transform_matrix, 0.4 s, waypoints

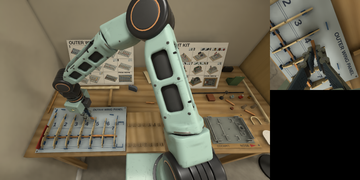R 304 380 927, 0 0 -100, 98 -18 0, 7. Base. Head -1 52. Camera -4 134 1537, 62 -1 -78, -1 -100 0
matrix: 0.184 0.983 0.005 0.304 0.983 -0.184 0.002 0.380 0.003 0.004 -1.000 0.927; gripper: 0.007
base: 0.000 0.000 0.000
head: -0.010 0.899

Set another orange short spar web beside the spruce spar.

matrix: 0.013 1.000 0.000 0.226 1.000 -0.013 0.001 0.387 0.001 0.000 -1.000 0.924; gripper: 0.000
